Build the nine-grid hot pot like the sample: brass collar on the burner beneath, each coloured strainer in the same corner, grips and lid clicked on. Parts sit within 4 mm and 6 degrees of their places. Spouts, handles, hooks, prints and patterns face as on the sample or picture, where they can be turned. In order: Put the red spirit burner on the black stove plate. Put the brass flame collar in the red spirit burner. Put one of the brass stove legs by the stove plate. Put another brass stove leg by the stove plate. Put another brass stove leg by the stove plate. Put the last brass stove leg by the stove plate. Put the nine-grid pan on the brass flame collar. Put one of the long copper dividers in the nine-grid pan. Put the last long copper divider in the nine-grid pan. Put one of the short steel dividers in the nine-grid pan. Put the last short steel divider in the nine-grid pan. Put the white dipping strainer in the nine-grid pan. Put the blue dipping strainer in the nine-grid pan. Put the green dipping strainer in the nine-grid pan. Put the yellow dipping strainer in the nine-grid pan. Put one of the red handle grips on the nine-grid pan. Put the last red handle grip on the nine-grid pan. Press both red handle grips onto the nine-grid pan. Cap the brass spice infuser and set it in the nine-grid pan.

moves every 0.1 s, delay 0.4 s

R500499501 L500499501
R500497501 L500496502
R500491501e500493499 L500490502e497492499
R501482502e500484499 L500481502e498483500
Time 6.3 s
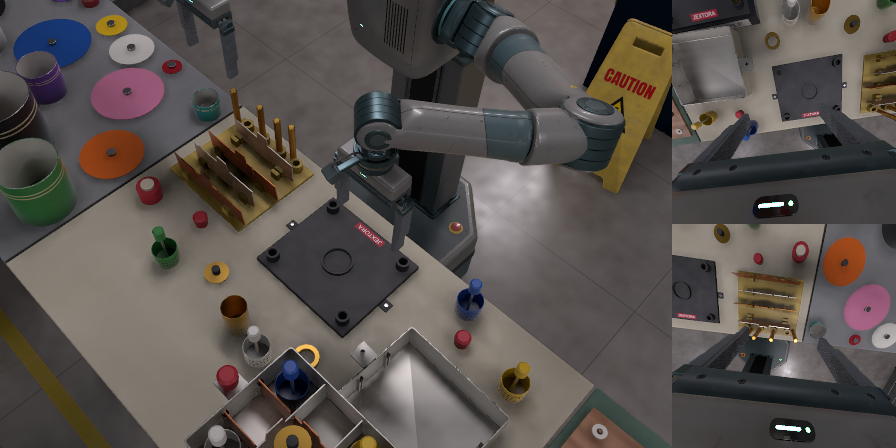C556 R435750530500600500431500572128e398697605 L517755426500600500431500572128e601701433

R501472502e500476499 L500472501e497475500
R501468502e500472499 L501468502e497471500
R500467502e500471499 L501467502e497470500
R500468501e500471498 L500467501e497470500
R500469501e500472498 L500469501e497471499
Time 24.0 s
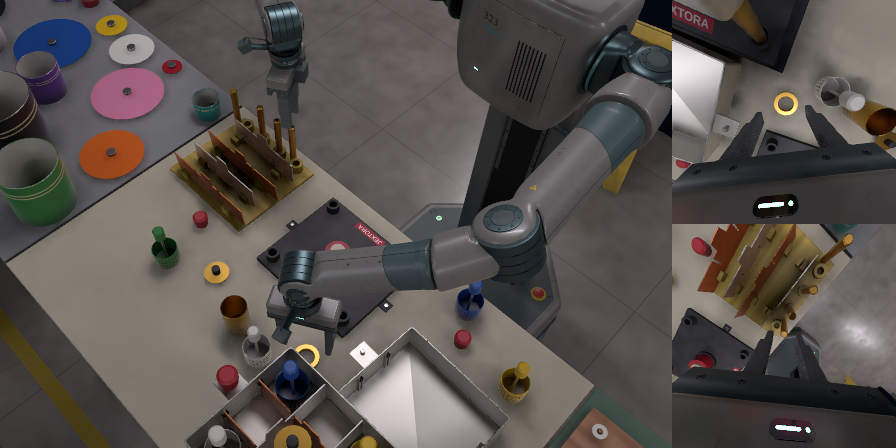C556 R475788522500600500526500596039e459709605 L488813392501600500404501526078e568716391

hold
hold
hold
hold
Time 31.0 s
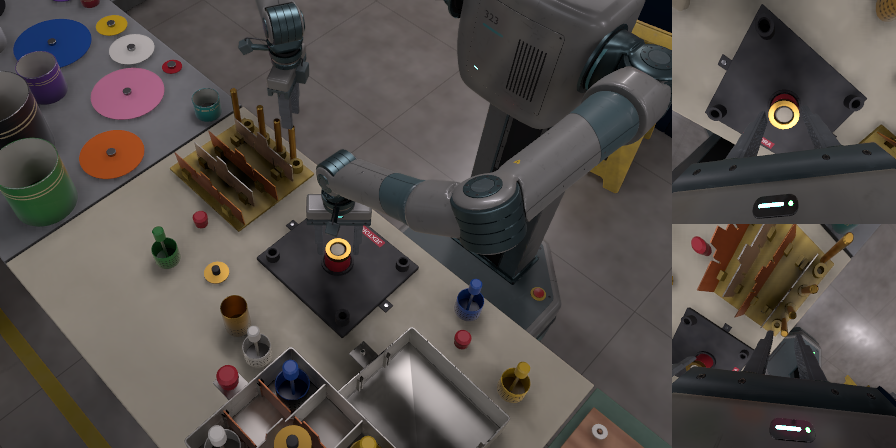C556 R476788522500600500526500596039e459709604 L503814449500600501400500500072e560707398

L520466478500492500500
L531467463500487500500
L540474453500483500460
L546483446500482500460e553482460
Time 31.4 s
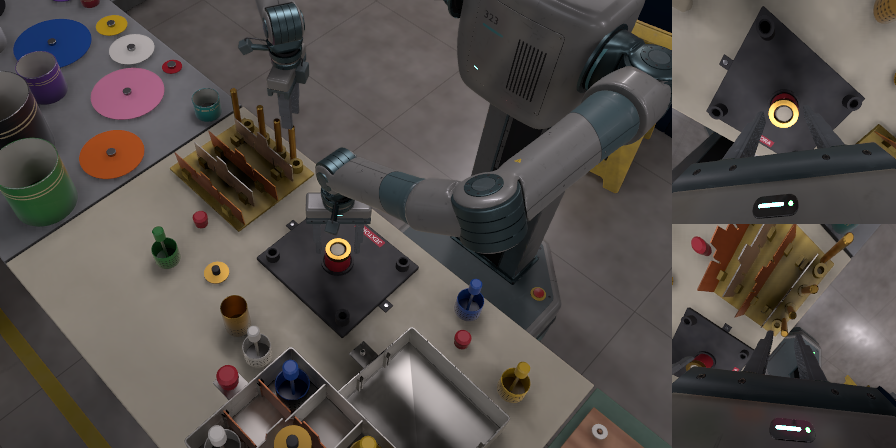C556 R476788522500600500526500596039e459709604 L503811449500600501400500500072e560706398

L549489443500482500460e555486462
R501505500 L549492442500483499500e559488463
R501512500 L550494442500485499500e560493466
R501523500 L550496441500486499500e562495469
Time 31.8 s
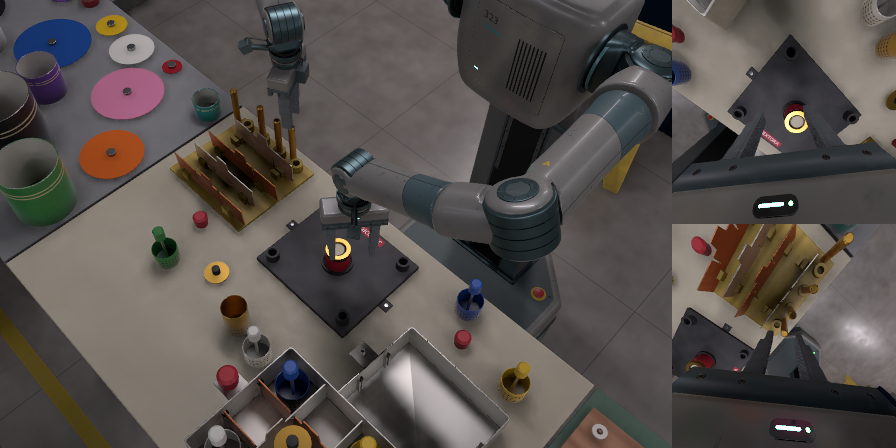C556 R476788522500600500526500596039e459709604 L512802438500600501401500486072e570699390

R501530500 L550498441500486499461e563496472
R501532500 L550500441500485499500e564499475
R501529500 L550500441499485500500e564499479
R501522500 L550502441499484500500e564501482
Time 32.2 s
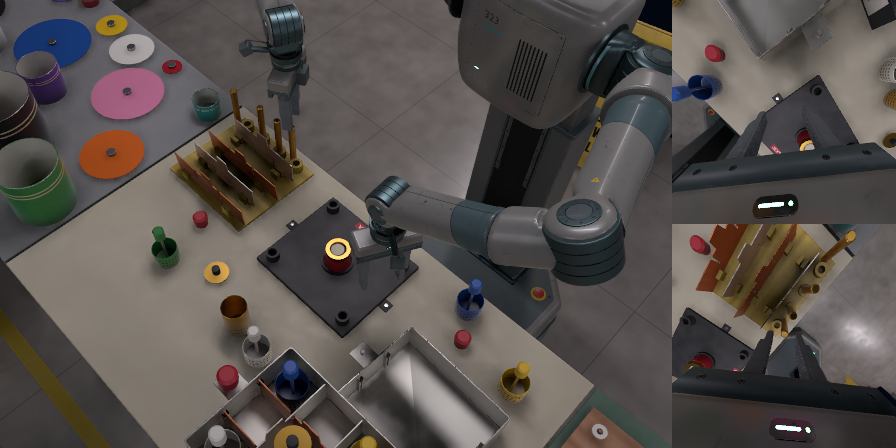C556 R476790522500600500526500596039e459709604 L527800420499600501405500469051e588695378

R502514501500500501468 L550503441499483500500e564504485
R502507500 L549506443500482499500e558505489
L546508447500483499500e556512491
R501502500 L538508456500485499500e548518493
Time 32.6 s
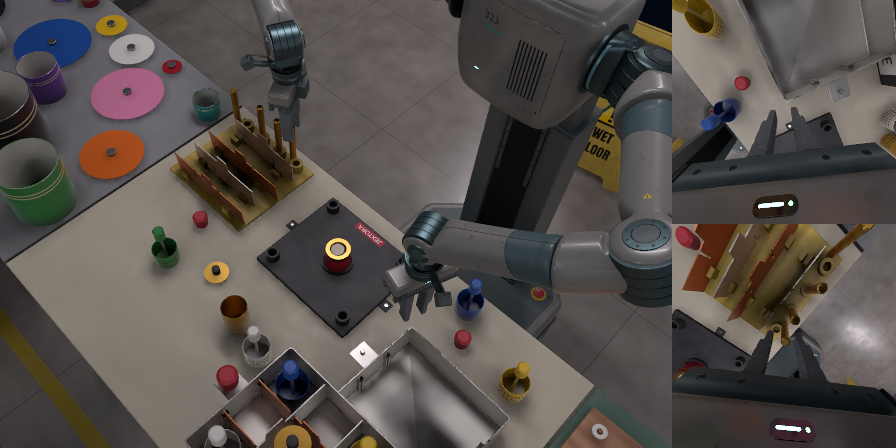C556 R476800522500600500526500596039e458712603 L542800402500600501411500454027e608694370

L528507467500488500500e538519495
L518505479
L509502489499496500500
hold
